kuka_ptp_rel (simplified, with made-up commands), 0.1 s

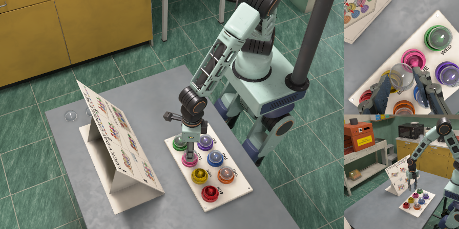R joints -51 27 -27 124 22 34 38, 378 176 925, -1 -1 -100, -50 -87 1, 43. Torso joints 398. Base. Camera 786 894 2160, -27 -57 -78, -90 43 0

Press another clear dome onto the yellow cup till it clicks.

PTP_REL {A1 -1.49, A2 1.05, A3 0.51, A4 -0.72, A5 0.58, A6 -0.27, A7 1.61}
GRIP(34.2)
